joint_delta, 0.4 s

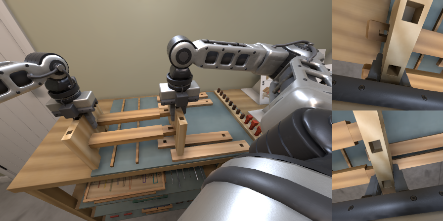R joints 101 78 -91 132 98 -97 86, 313 -292 170, -1 -2 -100, -53 -85 2, 22. L joints 95 -1 -95 59 -79 86 -153, 504 -51 143, -3 -6 -100, -53 -84 7, 22. Torso joints 458. Base. Camera 104 -56 461, 57 -51 -65, -66 -75 0

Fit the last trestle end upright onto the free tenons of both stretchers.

R524419467465510521543488 L501505506502506500498488 B500500500
